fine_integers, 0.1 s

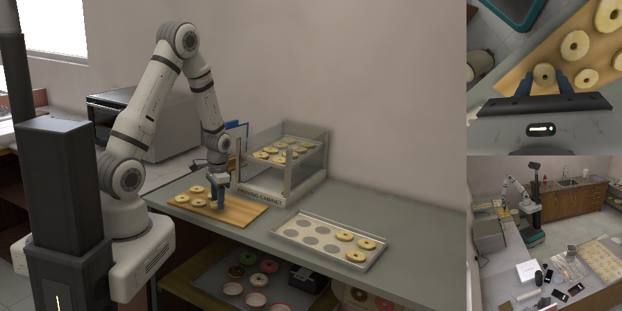R 419 -141 43, 0 0 -100, 72 69 0, 48. Base. Camera -822 -640 719, 88 32 -35, 34 -94 2
41879,-14120,4313,-12318,-28858,-26,4802,0,0,0

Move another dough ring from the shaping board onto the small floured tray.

41305,-16600,7095,-12444,-28804,-26,4700,-12,0,0
